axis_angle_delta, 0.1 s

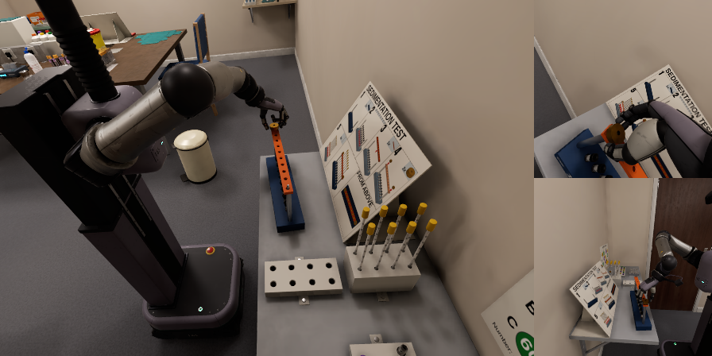R 456 140 974, 0 0 -100, 97 24 0, 32, tips 12 17 105, 20 61 106, 5 62 105, -8 34 55. Base. Camera 470 -620 1437, -6 74 -67, 100 -1 -9

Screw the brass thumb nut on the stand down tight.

position: 0.0 0.0 0.0; rotation: 0.04 0.10 0.99 0.3; gripper: 3.2; thumb: 0.0 0.0 0.0; index: 0.0 0.0 0.0; middle: 0.0 0.0 0.0; ring: 0.0 0.0 0.0
base: 0.0 0.0 0.0
